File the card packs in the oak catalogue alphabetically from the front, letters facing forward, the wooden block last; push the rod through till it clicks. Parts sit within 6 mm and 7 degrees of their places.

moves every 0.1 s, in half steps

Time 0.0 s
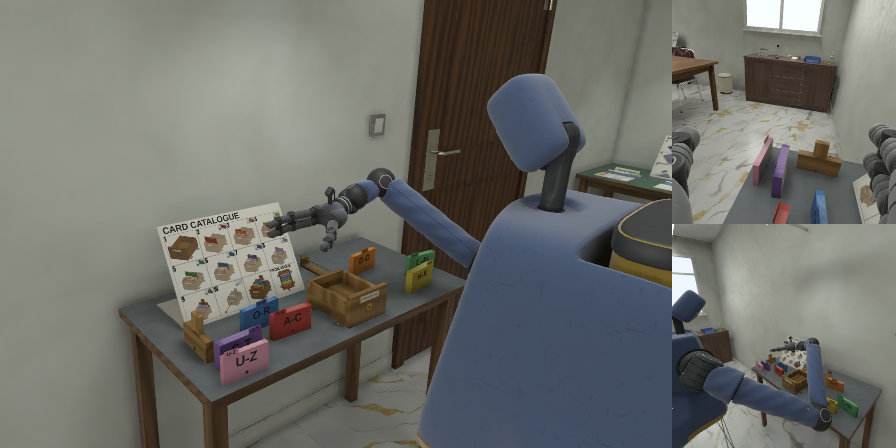C519 R479624574442521421419498559152t500408677i515590678m485590678e624661628

R499498497
R499494497
R499490497e503492499
R500482496e503484499
R500474496e503474499
R500466496e503468499
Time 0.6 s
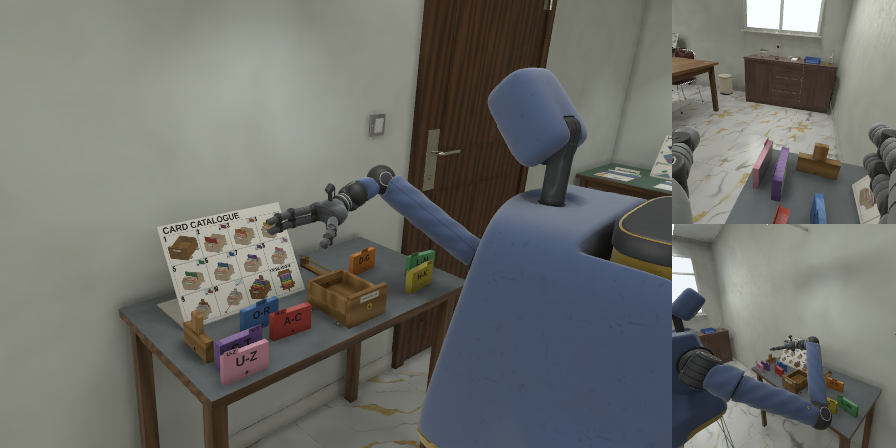C519 R479622574442521421419498559152t500408677i515590678m485590678e623658628

R499458497e502460501
R499452497e502456501
R499446497e501452503
R499444497e501452503
R500452496e502456501
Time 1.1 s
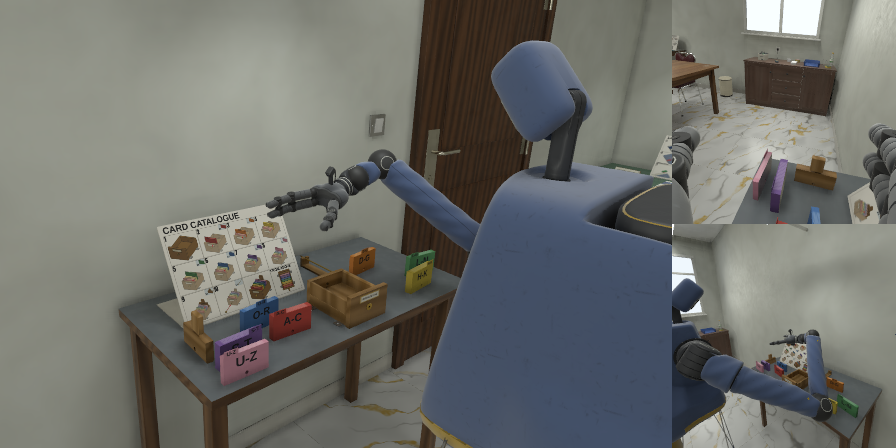C519 R479610574442521421419498559152t500408677i515590678m485590678e623647628

R500454496e503458499
R499454497e503458499
R499454497e502458501
R500460496e503462499
R502458497e503460499
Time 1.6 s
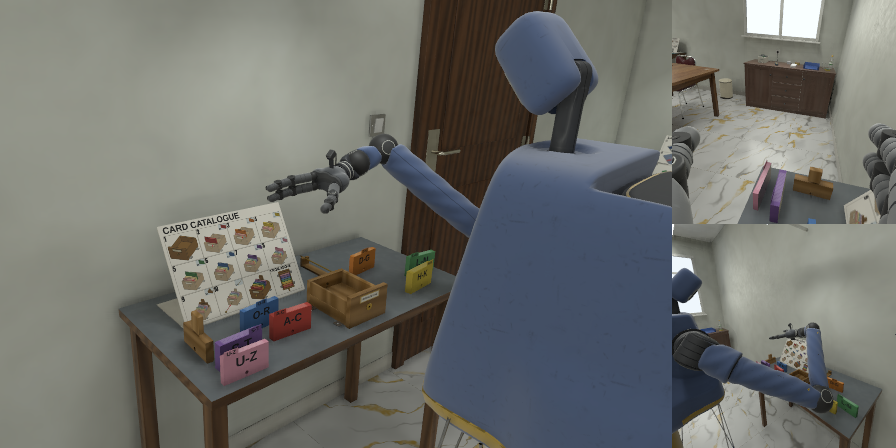C519 R479598574442521421419498559152t500408677i515590678m485590678e623636628

R501454498e503458499
R499454497e503456499
R499454494e503456499
R500452496e504454500
R499454497e504456500
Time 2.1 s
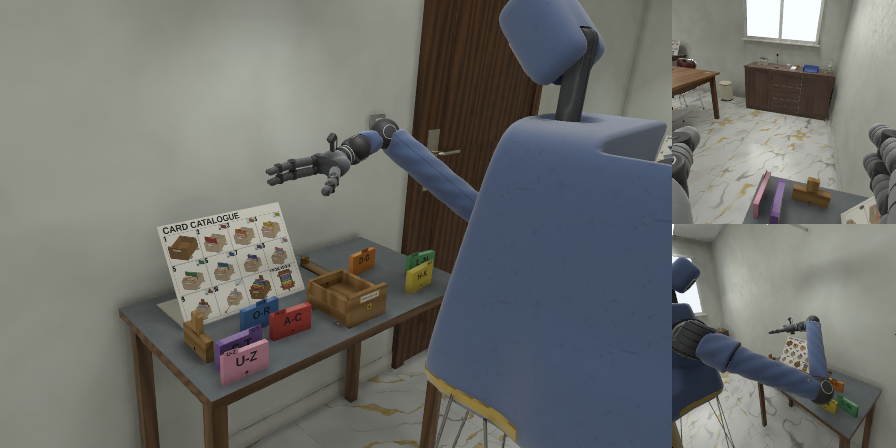C519 R479586574442521421419498559152t500408677i515590678m485590678e623624628

R499454497e502456501
R500456496e503458499
R500454496e504456500
R500456496e504456500
R500454496e502456501
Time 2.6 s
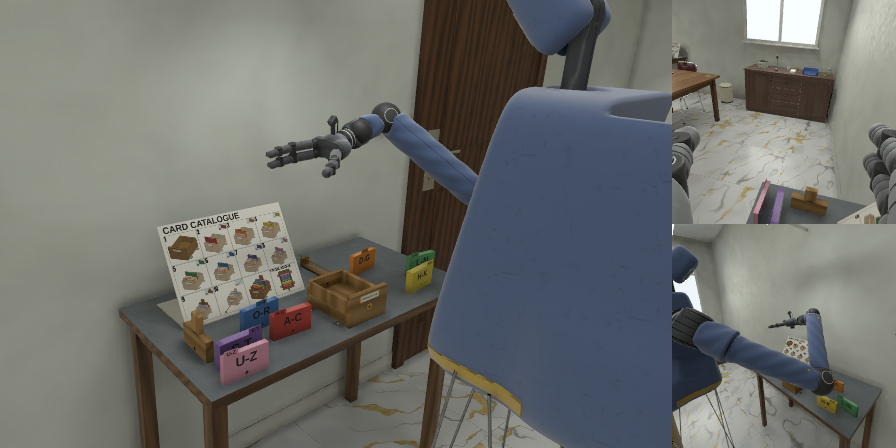C519 R479574574442521421419498559152t500408677i515590678m485590678e623613628

R499456497e503458499
R499454497e502456501
R500456496e503458499
R500454496e503456499
R500454496e504454500
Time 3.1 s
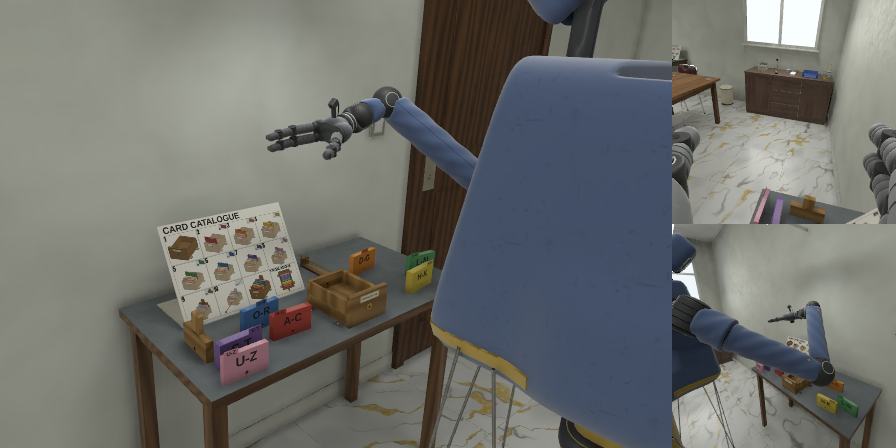C519 R479563574442521421419498559152t500408677i515590678m485590678e623601628

R499454497e504454500
R499452497e502454501
R500452496e502456501
R500456496e502458501
R500458496e503460499
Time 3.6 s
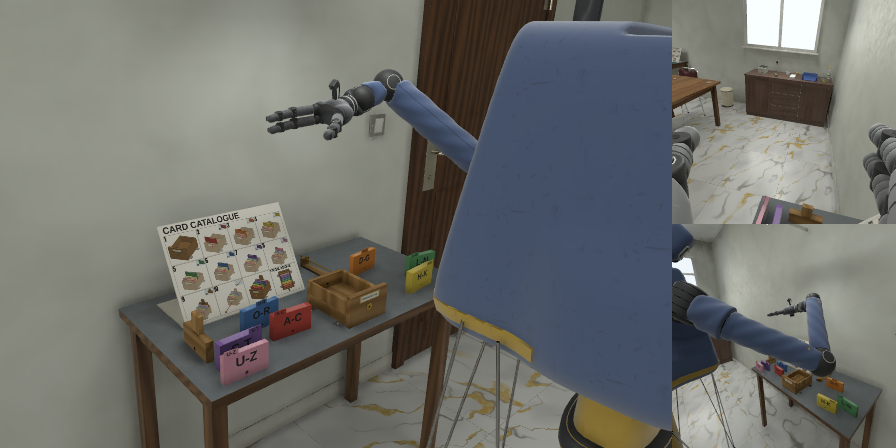C519 R479551574442521421419498559152t500408677i515590678m485590678e623590628

R500462496e506460499
R500470496e508464498
R500478496e506474499
R499486497e503486499
hold
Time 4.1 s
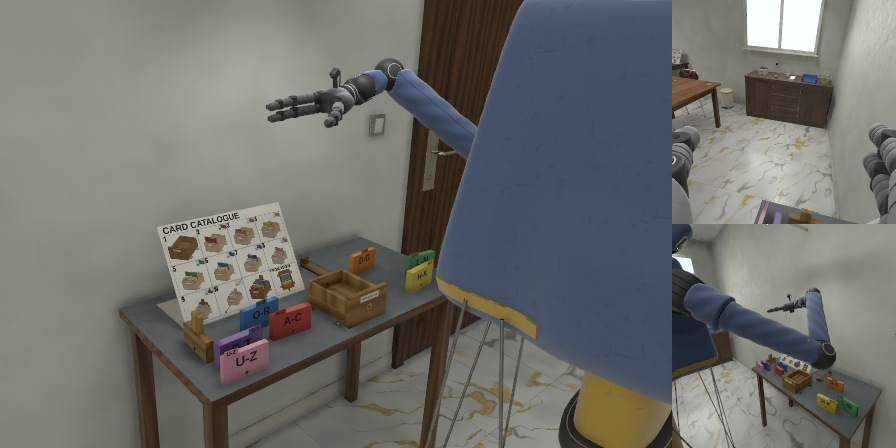C519 R479545574442521421419498559152t500408677i515590678m485590678e624582628

hold
hold
hold
hold
B500503505
R500496496 B499510515
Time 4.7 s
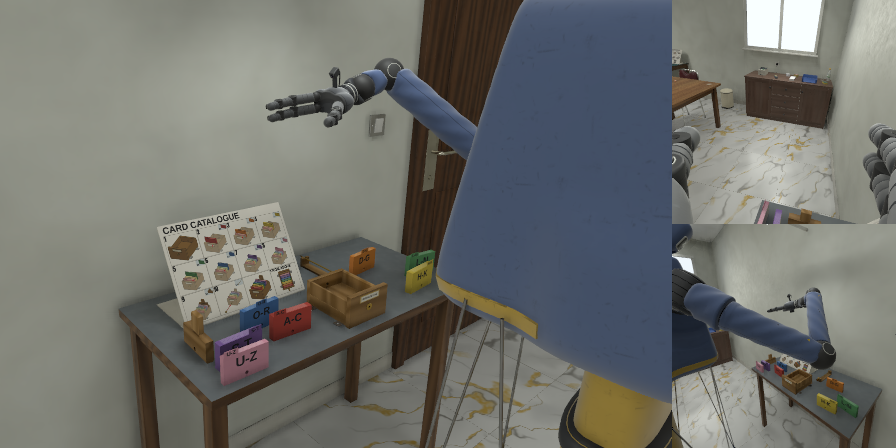C519 R479545574442521421419498559152t500408677i515590678m485590678e622582627

B499518528
B498526540
B497533551
B496539561
B495544569
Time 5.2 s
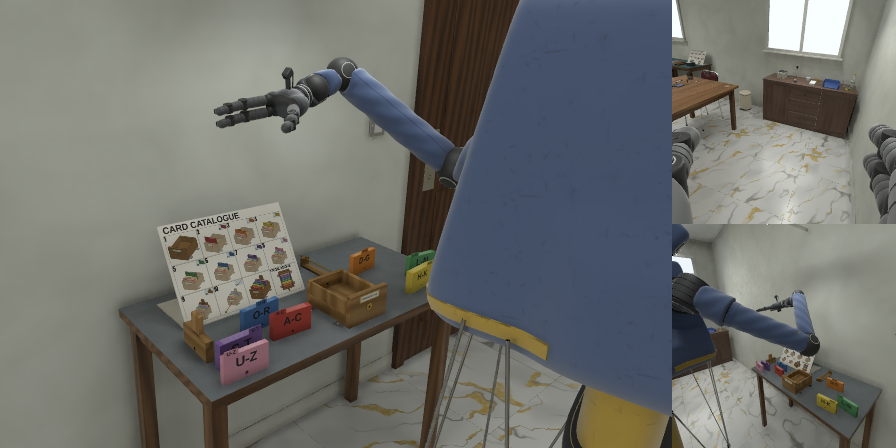C519 R451545541456521413411498545152t500408677i515590678m485590678e584582617

B494548575
B494550578
B495551579
B495550577
B495547573
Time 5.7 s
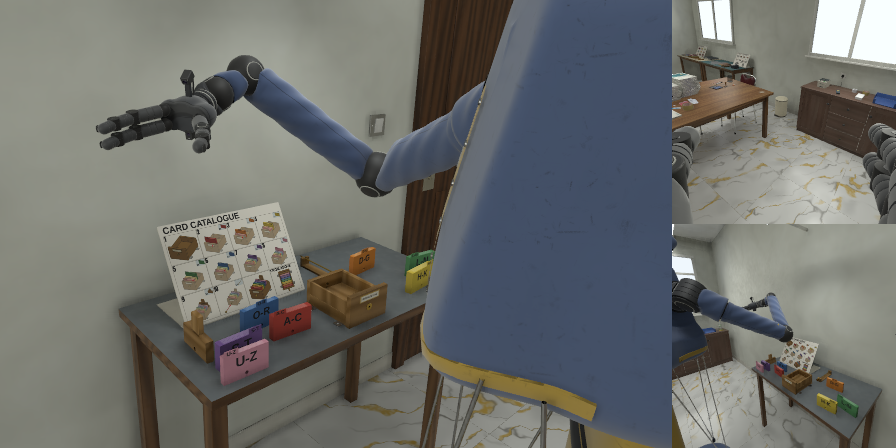C519 R417545473482521404402498518152t500408677i515590678m485590678e525582584

B495543567
B496538559
B497532549
B498524537
B499515524
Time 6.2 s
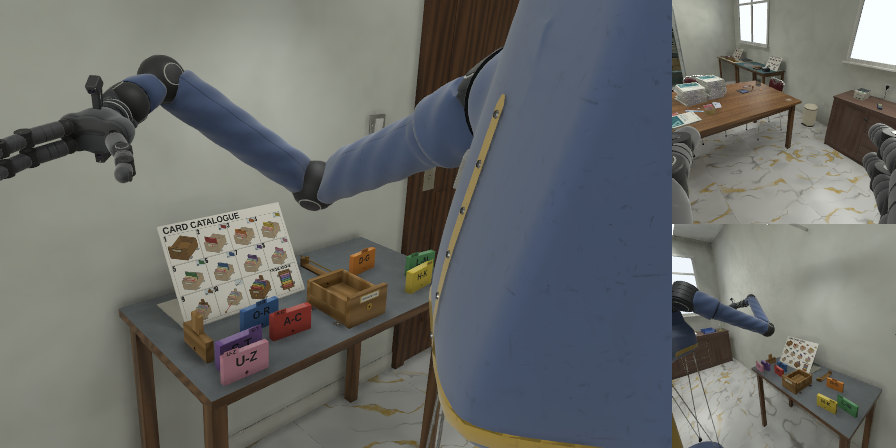C519 R406545424500521402400498500152t500408677i515590678m485590678e490582551

B500507511
hold
hold
hold
hold
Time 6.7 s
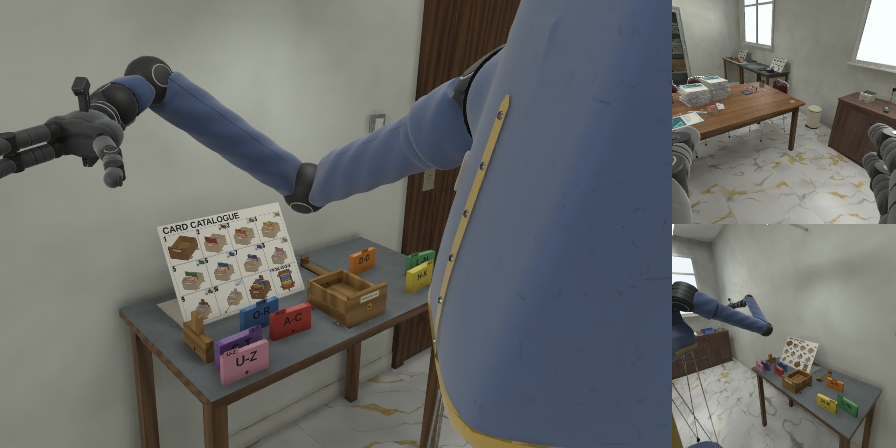C519 R405545417503520402400498497152t500408677i515590678m485590678e486582547

R501498491 B500500500 E499500
E486501
E459502
E425503
E393504
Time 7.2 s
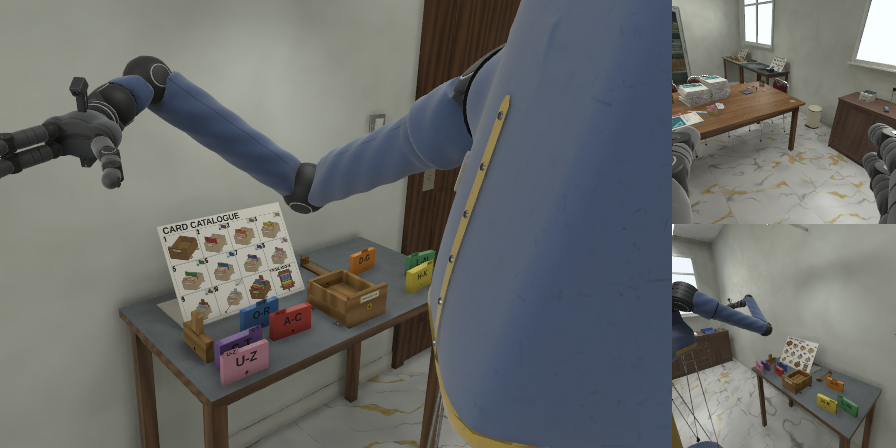C519 R405545416503521402400498497152t500408677i515590678m485590678e486582547

E369505
E356506
E357506
E373505
E400504
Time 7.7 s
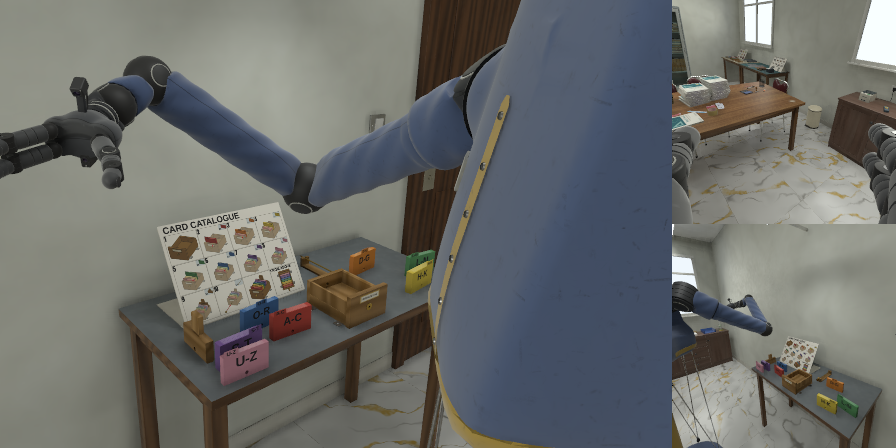C519 R405545416503521402400498497152t500408677i515590678m485590678e486582547

E436502
hold
hold
hold
hold
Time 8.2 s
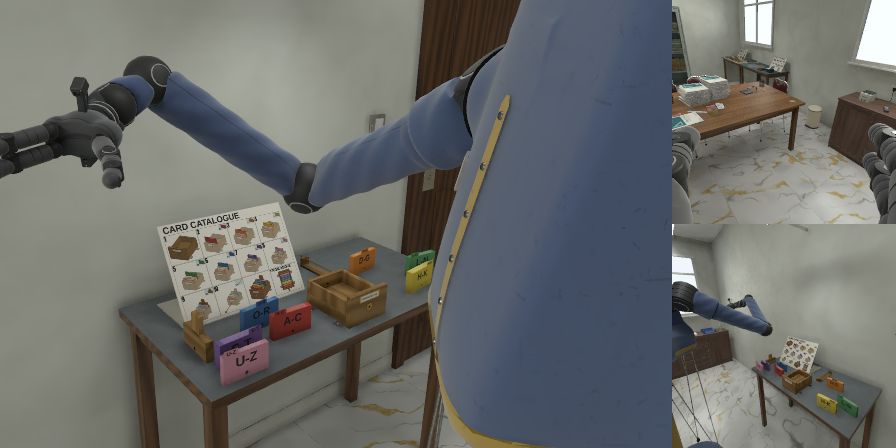C519 R405545416503521402400498497152t500408677i515590678m485590678e486582547

hold
hold
R509504509504498511500t500502500i500498500m500498500
R516514525510498524500t500505500i500495500m500495500
R524524542516496537500
R532532556521496546500t500501500i500501500m500501500
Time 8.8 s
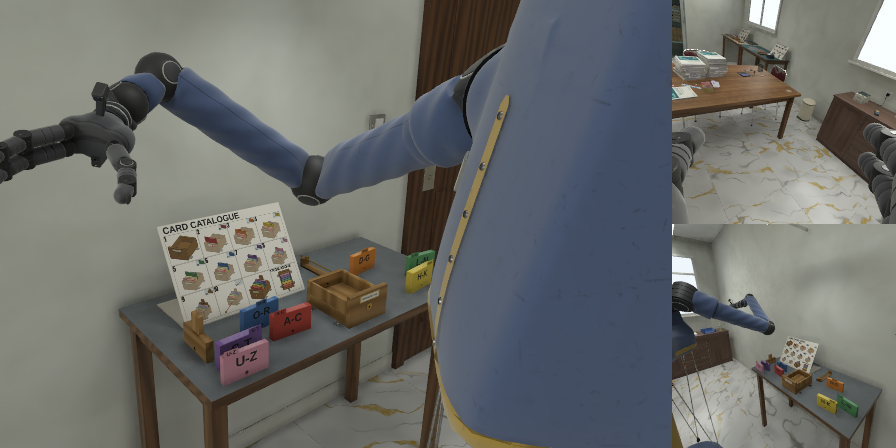C519 R408549423500529404403478494150t500413677i515585678m485585678e490579553

R536540569527492557500t500505502i500497501m500497501
R541546575532490564500t500502500i500498500m500498500
R542548580536486565500t500504501i500496501m500496501
R543552582538482565500t500508502i500493502m500493502
R543552582538478563500t500498499i500502499m500502499
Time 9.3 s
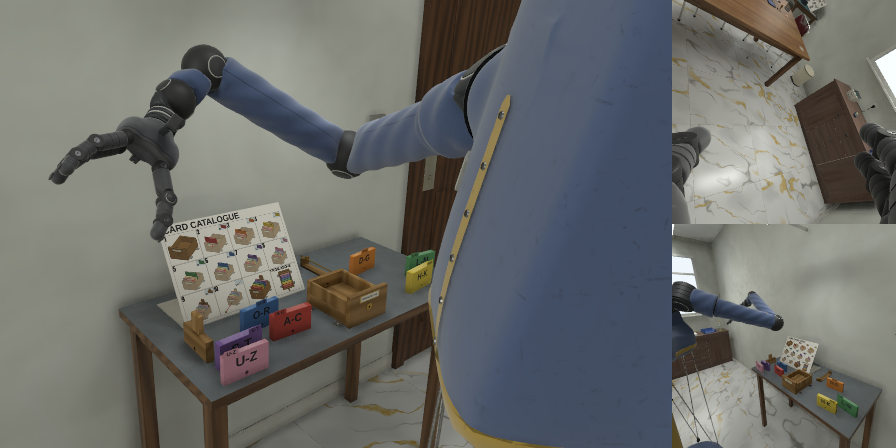C519 R417563445486550415433432471139t500420679i515581680m485581680e510566572

R543552582541476561500t500501500i500499500m500499500
R541550582543474558500t500495498i500503498m500503498
R541550582546472556500
R543552582546468552500i500502499m500502499
R543552582547464550500
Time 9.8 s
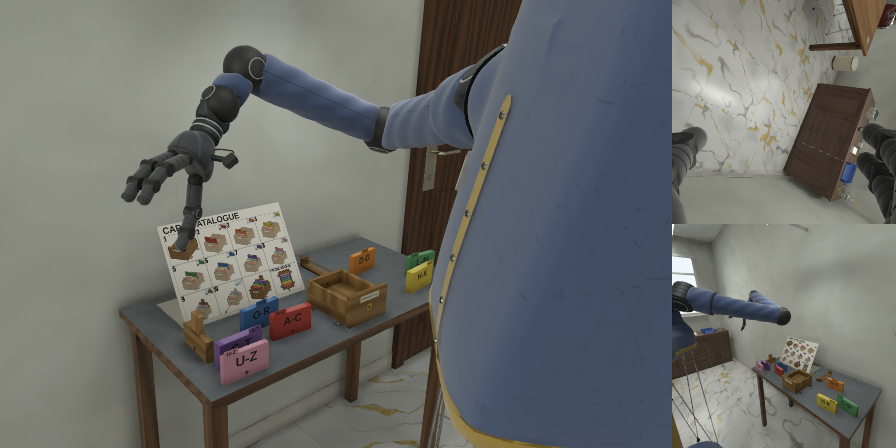C519 R427578469474569432486428432146t500415677i515584678m485584678e533552585

R541552584549462546500
R543554584552462545500
R541552584552460541500
R543552582553456537500
R543554582553454533500
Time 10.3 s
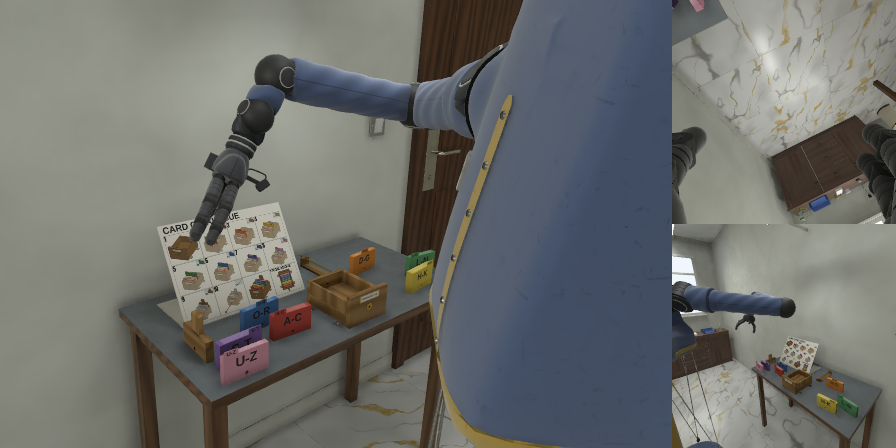C519 R437594492465582455539469413147t500415677i515584678m485584678e553536592

R543554584554454529500
R543554586555452525500
R543554584555450521500
R543554586556448517500
R543554586557448513500
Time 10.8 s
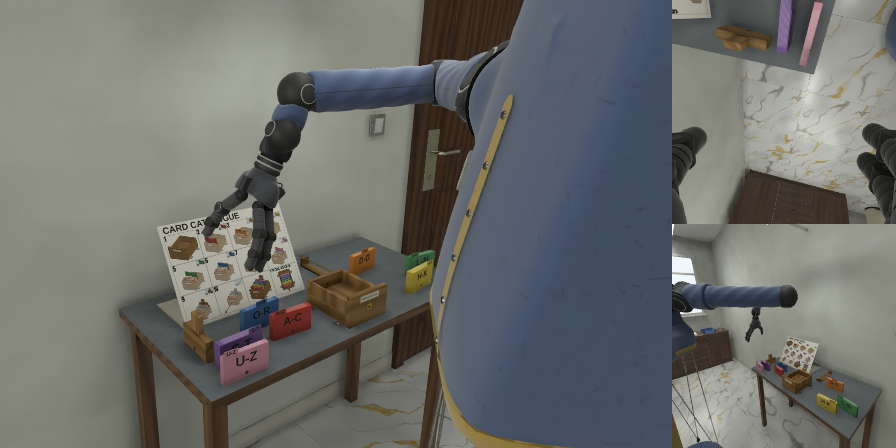C519 R448609517461590481576520439147t500415677i515584678m485584678e569521594

R543556586555448509500
R545556586554448505500
R542556588555446501500
R543556586555446497500
R542556588554446493500
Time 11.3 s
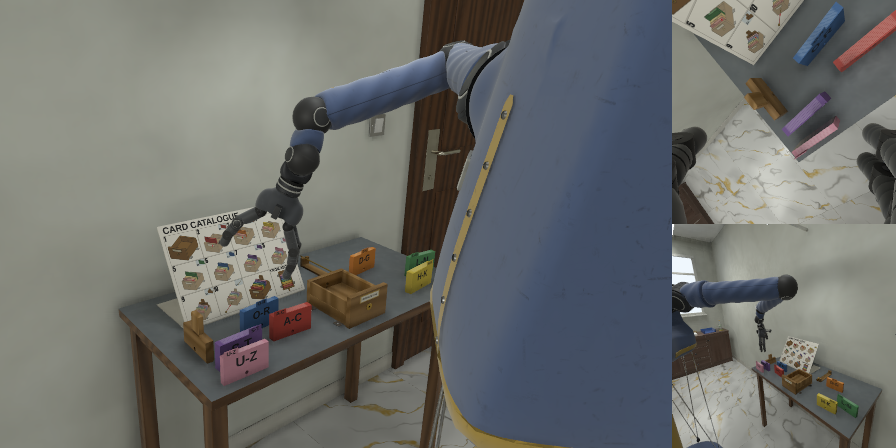C519 R458625541461592506592539498147t500415677i515584678m485584678e577511593

R542556588553444488500
R543558588552444482500
R543560588550446480500
R543562586549446475500
R541566584545450475500
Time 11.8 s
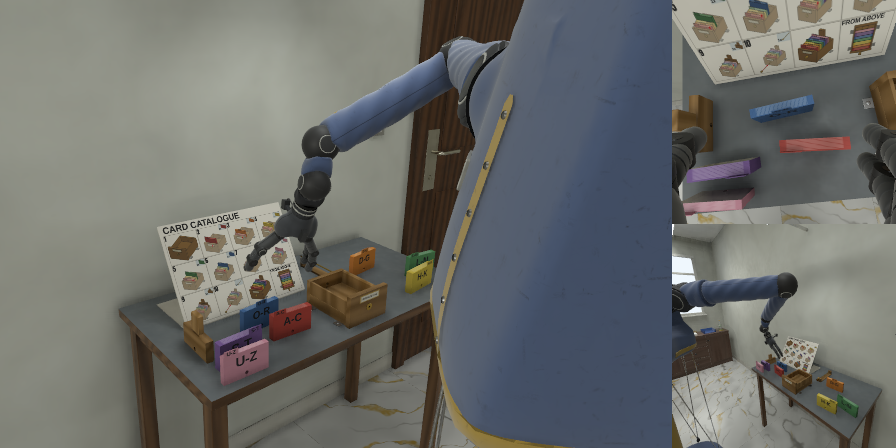C519 R469642566468590529581511557147t500415677i515584678m485584678e578508593

R530574564534462479500
R522580540523476485500
R509566518511488494500
R504548503504496499500
R501524496
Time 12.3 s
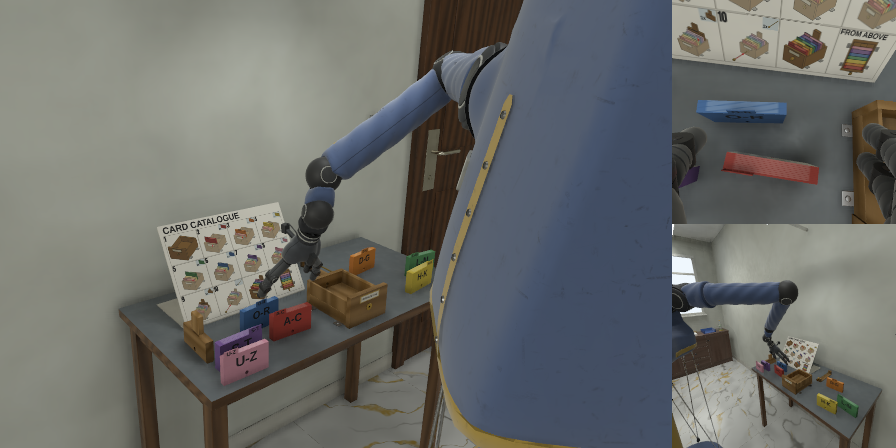C519 R472659575470588536571495570147t500415677i515584678m485584678e575516593

hold
hold
hold
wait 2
R501496496
R501494494
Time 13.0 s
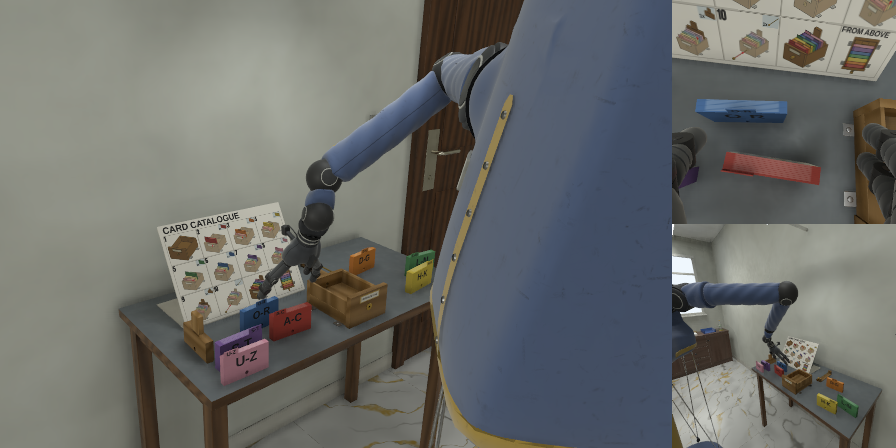C519 R472660575470588537571495570147t500415677i515584678m485584678e575517593

hold
hold
hold
R506516489
R512538478500502500500
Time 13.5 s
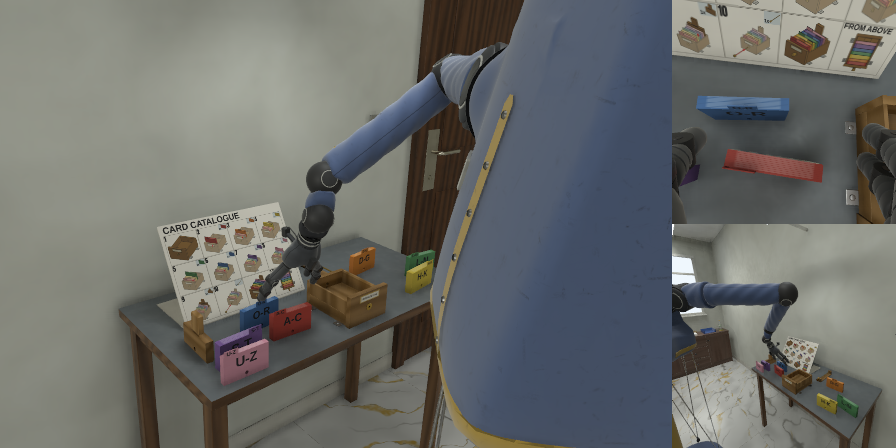C519 R472661574470588536571495570147t500415677i515584678m485584678e575518593

R512556474
R510560477502504500500
R508554485
R505540495
R502520498
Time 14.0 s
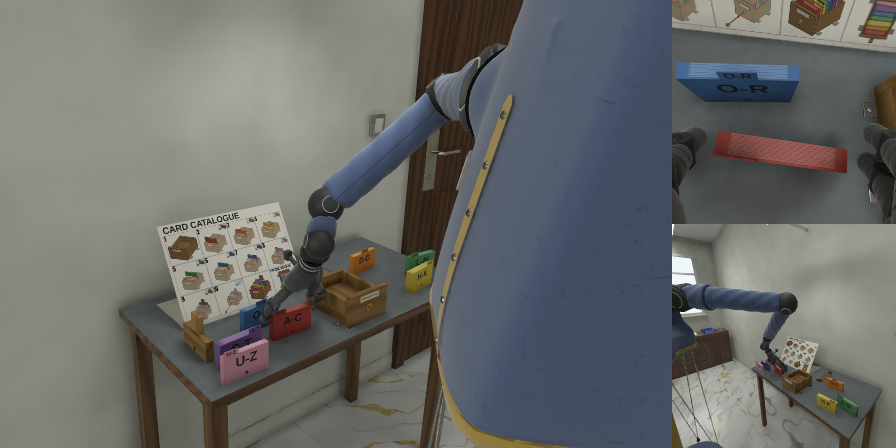C519 R474676570471588538573495568147t500415677i515584678m485584678e572530593

hold
hold
hold
Rt500505501m500491502
Rt500510503m500484504
Rm500484504
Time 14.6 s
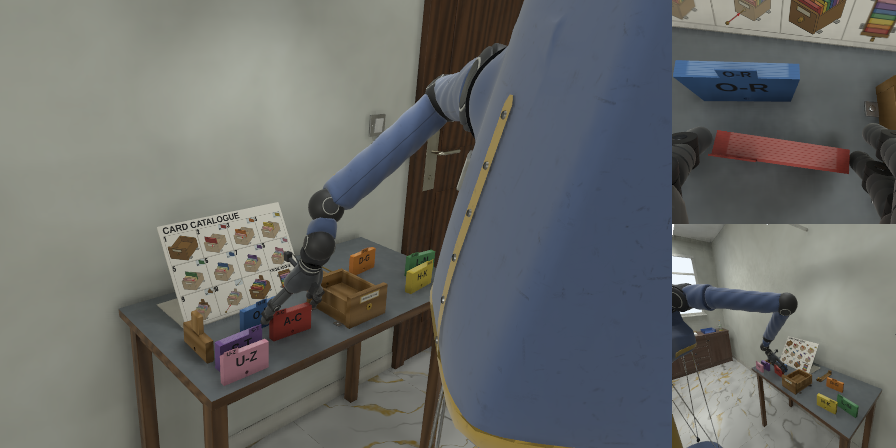C519 R474676570471588538573495568135t500421679i515584678m485573681e572531593

Rt500508502m500484503
Rm500484502
Rt500503500m500484502
Rm500484501
Rt500504500m500484501
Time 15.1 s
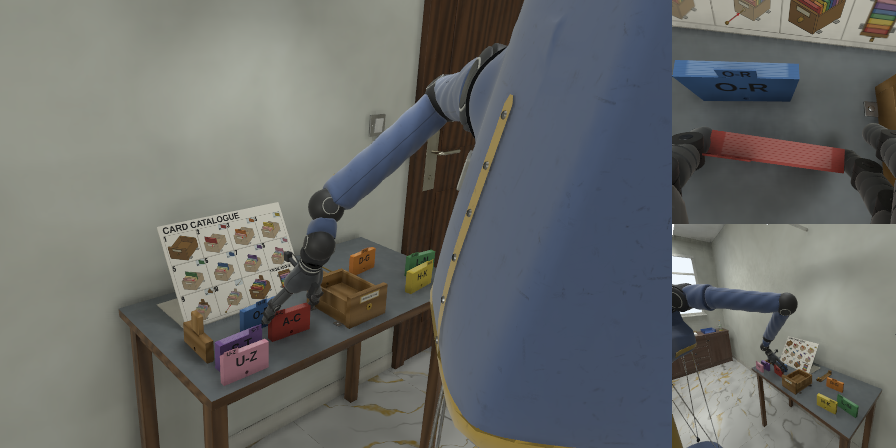C519 R475676570471588538573495568130t500422679i515584678m485564683e572531593

Rt500507501m500484501
Rt500510502
Rt500511502
hold
R501494496
R503476496
R502454498
R500426498
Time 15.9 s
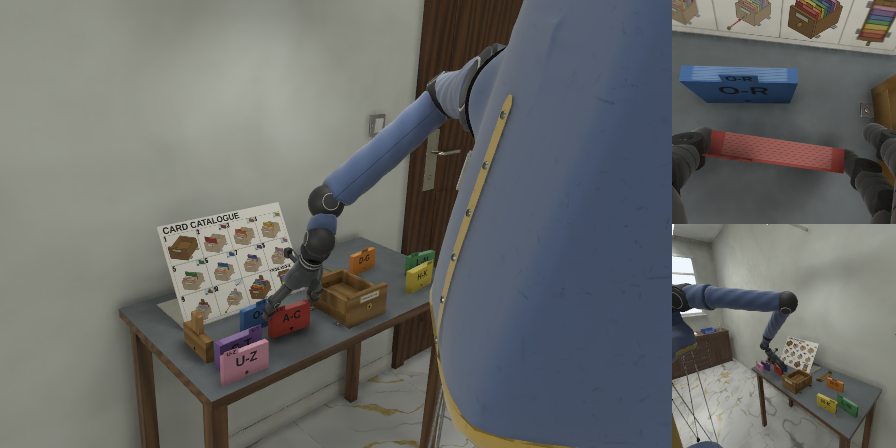C519 R475672570471588538573495568129t500423678i515584678m485564683e573528593

R501406496
R504392499
R514394502
R536412518500498498500e534400493
R564436533500496498500e547378485
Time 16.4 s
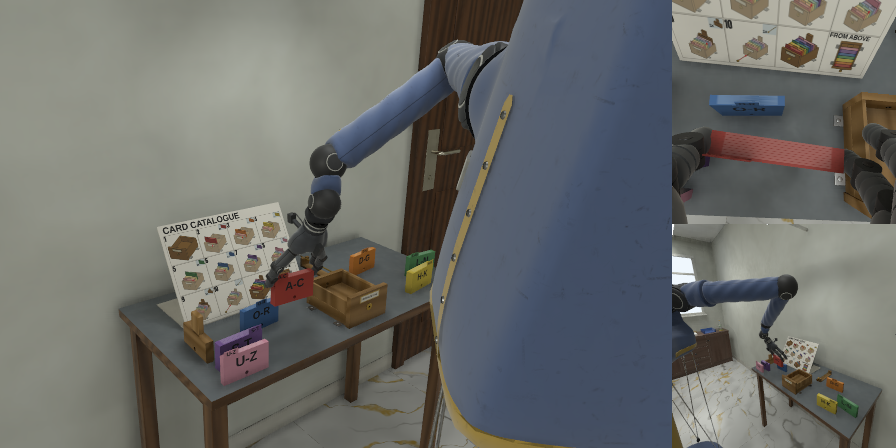C519 R478648571471588538572494569128t500423678i515584678m485564683e578507593

R584464544500496500500
R595484550500494500500
R597494550
R597494552500494500500
R597494552500494500500
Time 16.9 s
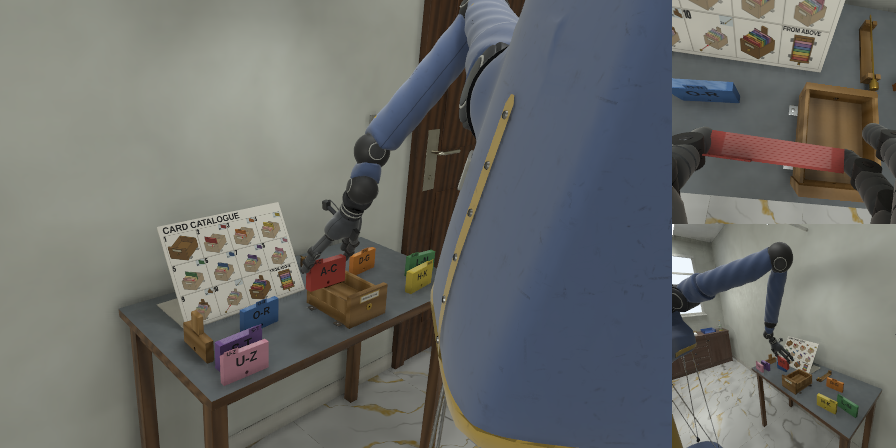C519 R501644584470588537569494572128t500423678i515584678m485564683e588477587

R597494550500494502500
R592498545500496502500
R582504542500496500500
R558514530
R532522515500498500500
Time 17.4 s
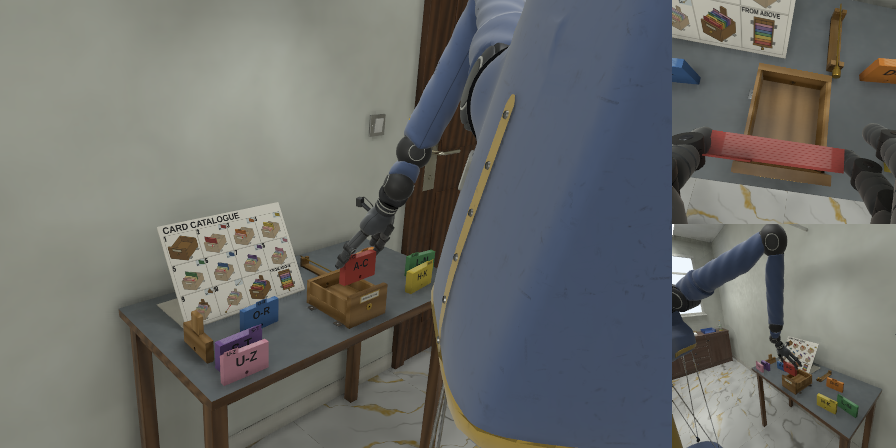C519 R522645597468588535566494575128t500423678i515584678m485564683e591465582

R513516504
hold
hold
hold
R501496496
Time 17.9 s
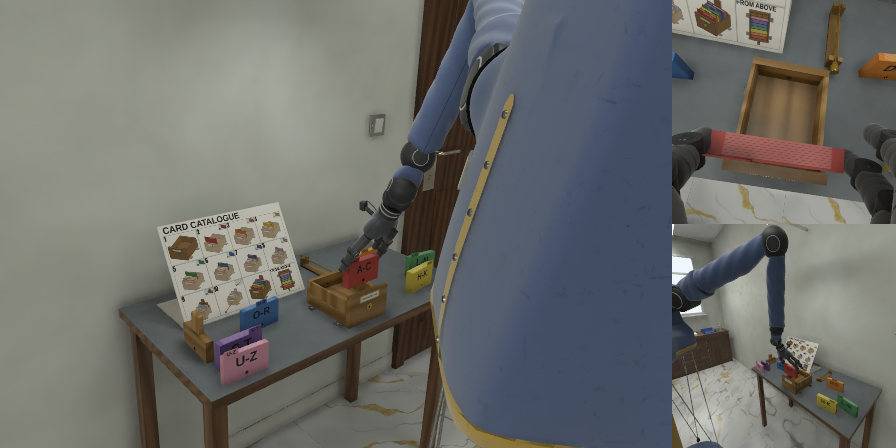C519 R524648598468588535566494575128t500423678i515584678m485564683e591467582

hold
R501500496505502495500
R501502496510502487500e494526509
R499506496512502488500
R499508496510502489500
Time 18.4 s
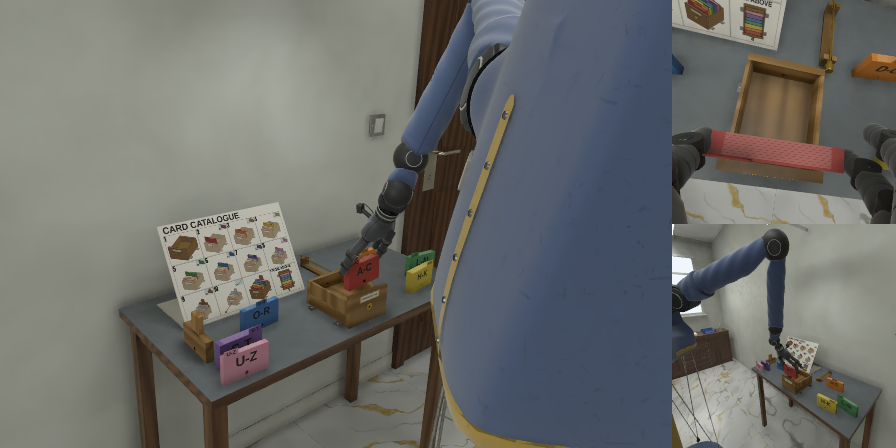C519 R524649597473588540566486574128t500423678i515584678m485564683e590470584

R501520494507502493500
R501530492505502495500
R501530494
R501524496
R499514494
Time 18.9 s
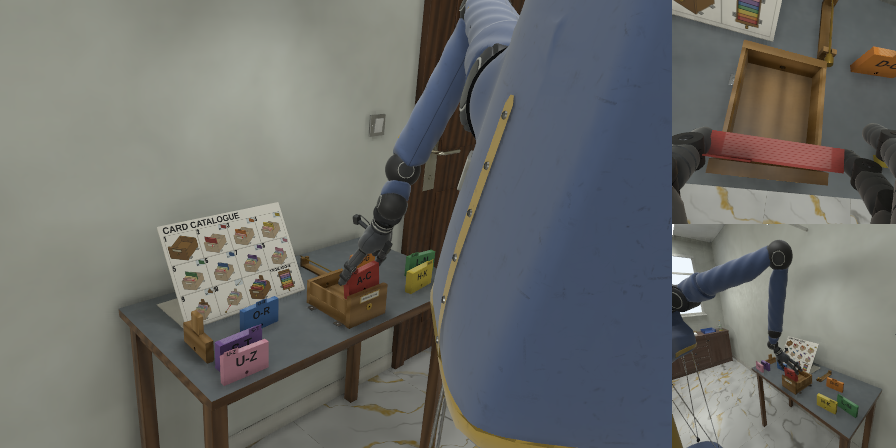C519 R523656597477587544566481572128t500423678i515584678m485564683e588479587

R497508491498500502500
R503506496493500507500
R508510503490500513500
R512514504490500513500
R512520504492500511500
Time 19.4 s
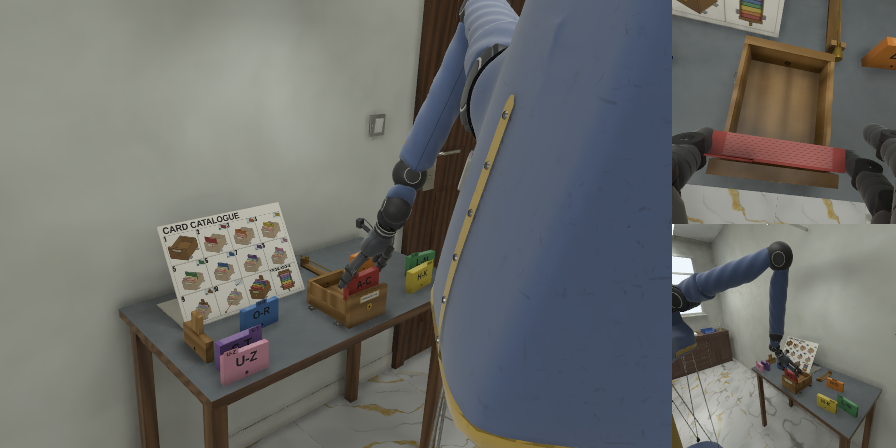C519 R524660597472588539567489573128t500424679i515584678m485565683e588479587

R510524500494500509500
R511526498495498505500
R509520495
R507512493500500502500
R503506494
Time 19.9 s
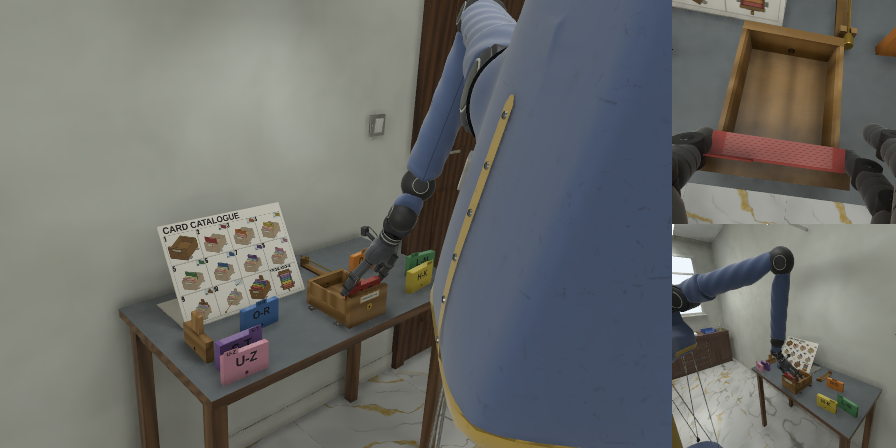C519 R526667597468588535567495574128t500424679i515584678m485565683e587484588

R503504496
R503502496
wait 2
Rt500504501m500492501
Rt500499500m500499500
Rt500499500i500502500m500502500
Rt500498500i500503500m500503501
R502498498t500497500i500504500m500503501
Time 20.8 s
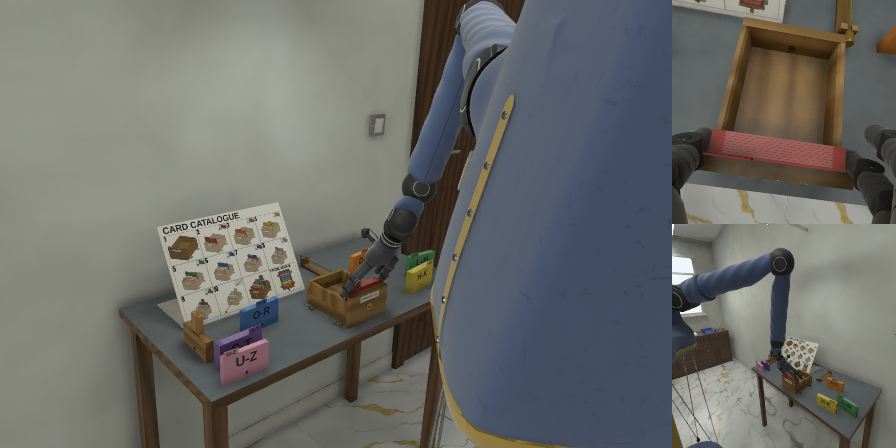C519 R526668596468588536568495574133t500422678i515586678m485568683e586485589

Ri500501500
Rt500498500i500497500m500499500
R500492498m500499500
R500476498
R502454500t500498500m500502499
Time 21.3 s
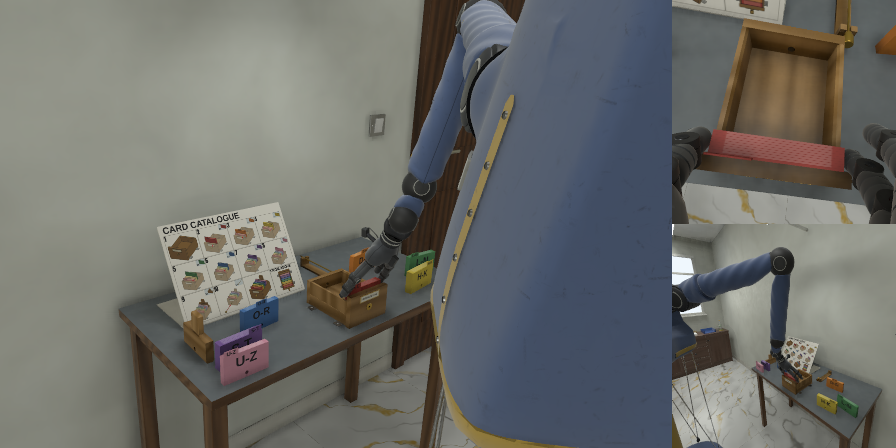C519 R526666597468588535568495574135t500419678i515584678m485569683e587483588

R502432514t500497499m500508497
R502424535500498500500t500497499m500511497
R503444567502496500500m500511497e517454482
R503472592502496502500m500508497
R503492604502496502500t500499499m500505498
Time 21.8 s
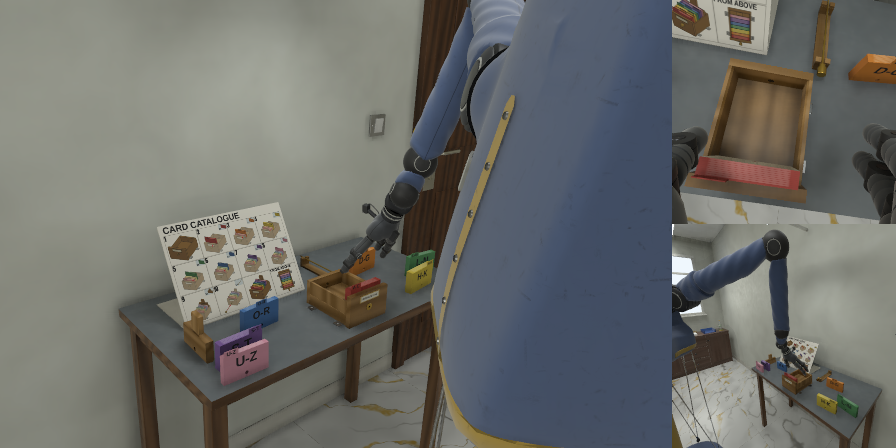C519 R526652610467587536566495575145t500415677i515584678m485581680e590470584

R507498606502496502500
R505498606502496502500
R505496604502494500500
R505496604502494500500
R505498604504496503500
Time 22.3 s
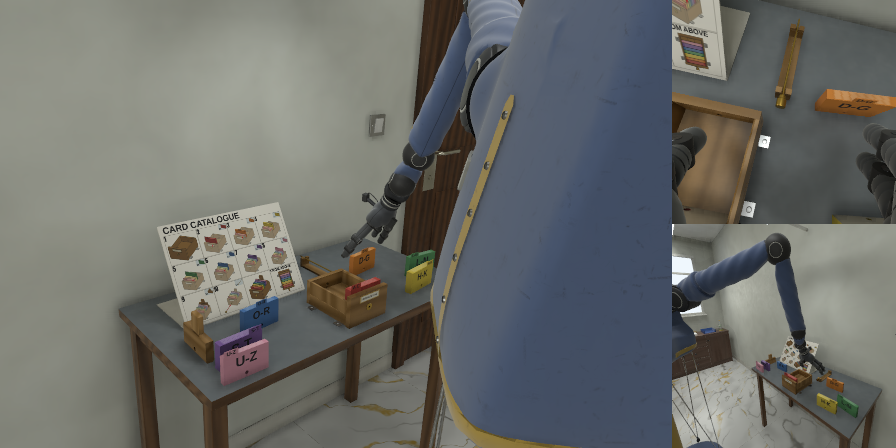C519 R527653639464587534562495578147t500415677i515584678m485583678e589473585

R505498606504496503500e500546514
R505500606m500501500
R505498606504496503500
R506502602
R505512594504496501500
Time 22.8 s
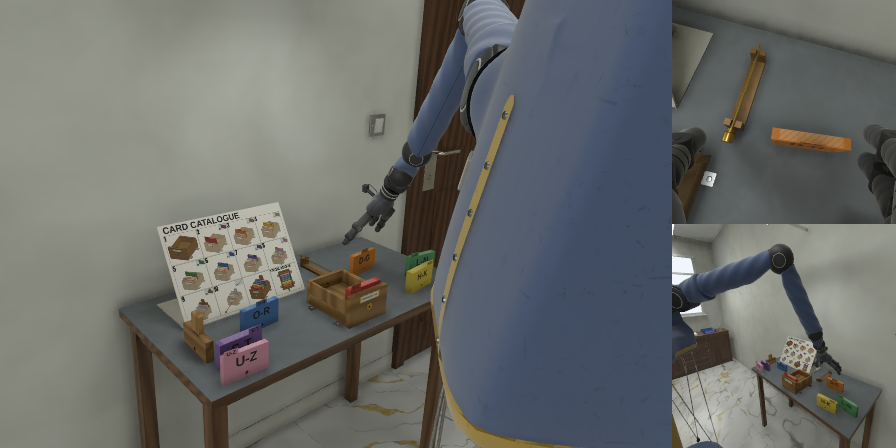C519 R527654668461586534560495580147t500414676i515584678m485584678e587483588

R503522580
R504530551502498500500
R502532525
R501520504
hold
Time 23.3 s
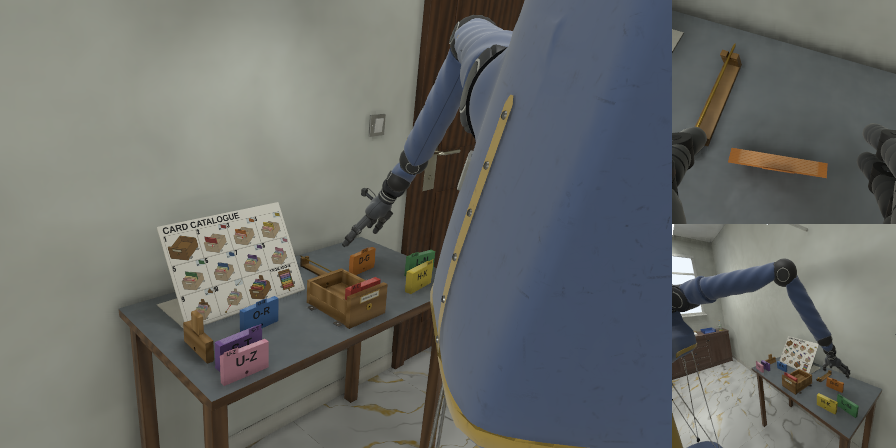C519 R527662680460585533558495581147t500414676i515584678m485584678e584495591

hold
hold
R507516495502502500500
R511536492
R512554490500502500500
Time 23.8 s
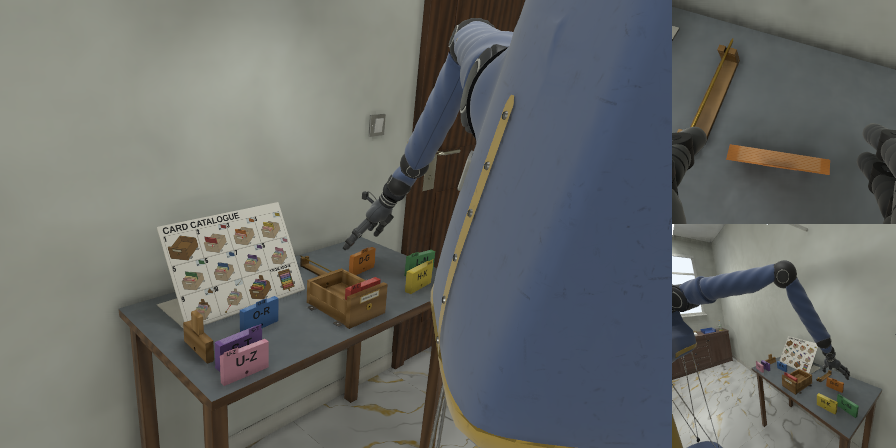C519 R528666679461585535559494581147t500414676i515584678m485584678e584498591

R511556492
R505550493502502500500
R503536496
R501518496
R502502498
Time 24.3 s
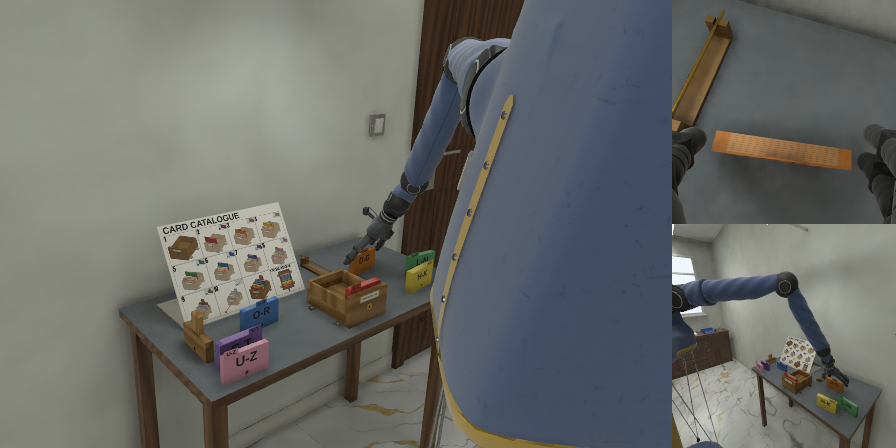C519 R529678678461585535560494580147t500414676i515584678m485584678e582508593

hold
hold
Rt500502500m500497500
Rt500511503m500484504
Rt500511503m500484504
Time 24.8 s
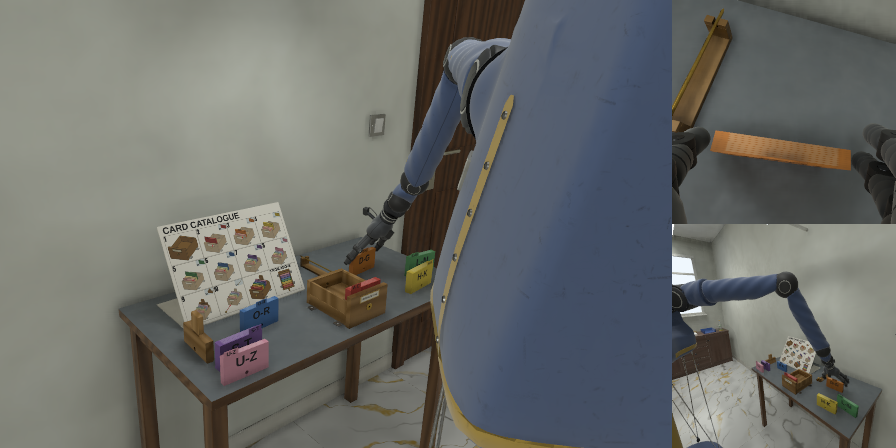C519 R529678679461585536560494580137t500421678i515584678m485576680e582508593

Rt500510502m500484503
Rt500506501m500484502
Rt500505500m500484502
Rt500507500m500484501
Rt500509501m500484501
Rt500514502m500484501
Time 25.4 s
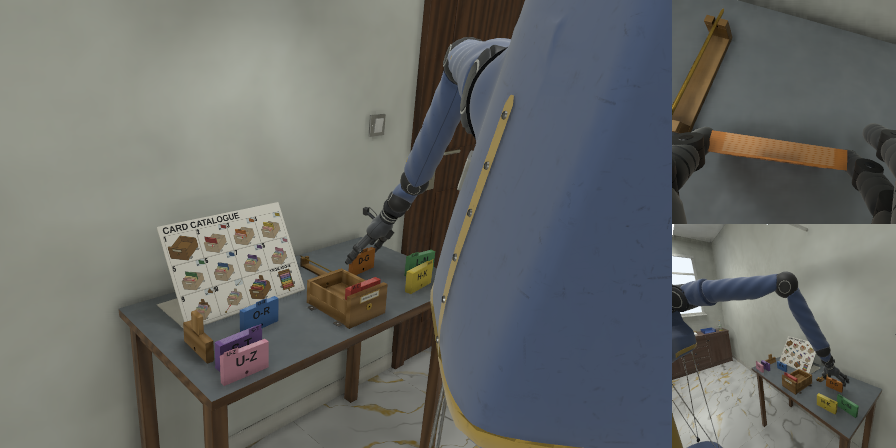C519 R529678679461585536560494580128t500424678i515584678m485566682e582508593

Rt500519503
Rt500520503
Rt500520503
hold
hold
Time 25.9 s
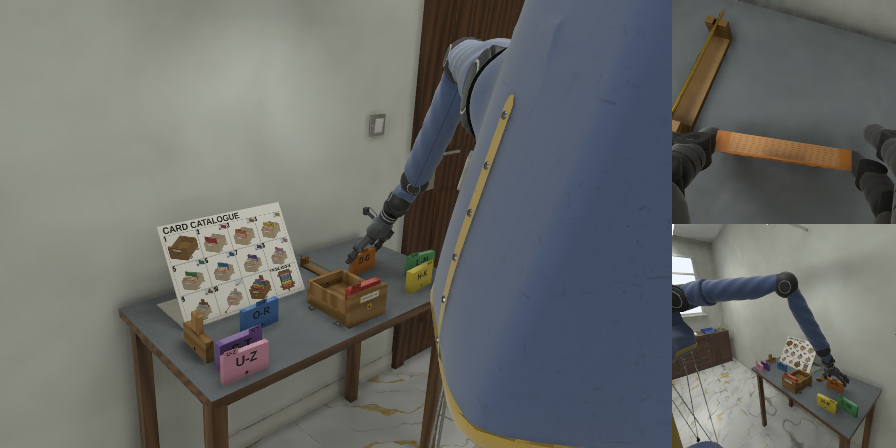C519 R529678679461585535560494580125t500430680i515584678m485570682e582508593

R502496498500500500500
hold
R502496498
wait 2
R503474496
R503452496
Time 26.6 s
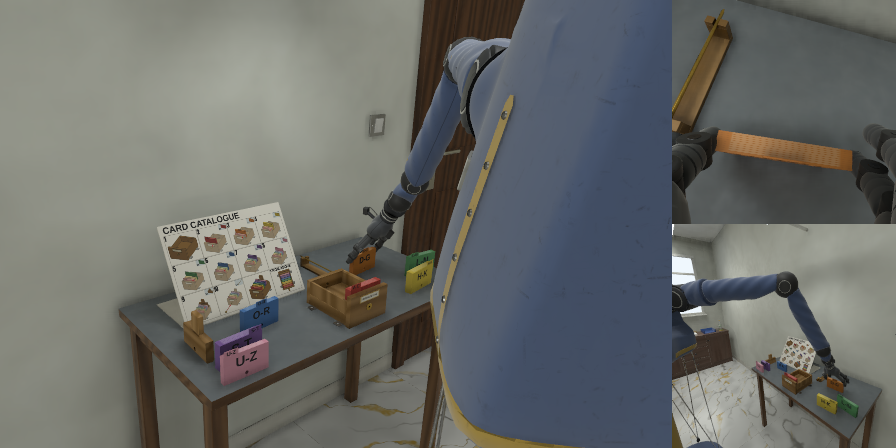C519 R529677678461585535560494580125t500430680i515584678m485570682e582506592

R502424498
R501408496e516442490
R501392496e520432487
R500392488
R498408463
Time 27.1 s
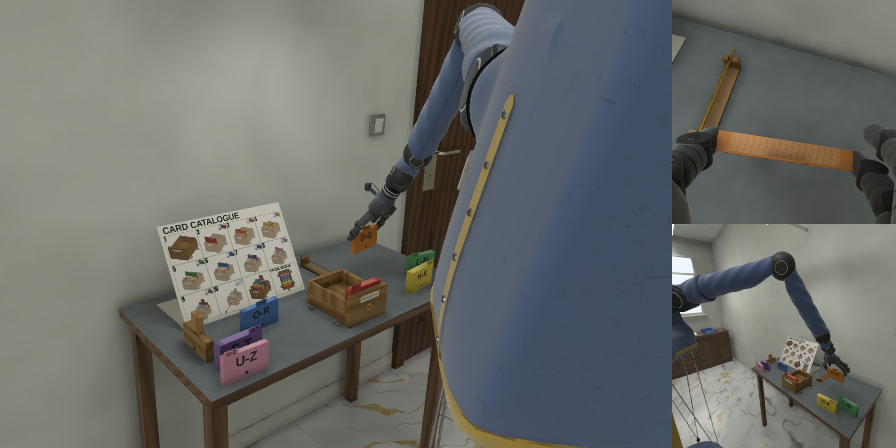C519 R529654678461585536560494580124t500430680i515584678m485570682e587486589

R492428436500502500500
R490458411500504502500
R488482399498504502500
R487496393498504500500e507482493
R487496395500504500500e509486493
